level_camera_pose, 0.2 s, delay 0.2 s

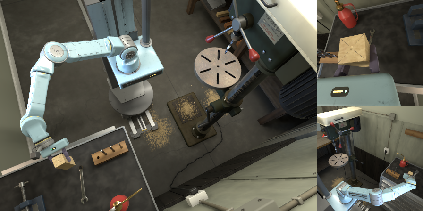R -371 879 69, 47 42 -77, -85 0 -52, 42. Base. Camera 1028, 6 93 37, 100 -6 0
R407720267547542423415500448042 B500500500

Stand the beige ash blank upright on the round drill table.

R417717278555542428420501440032
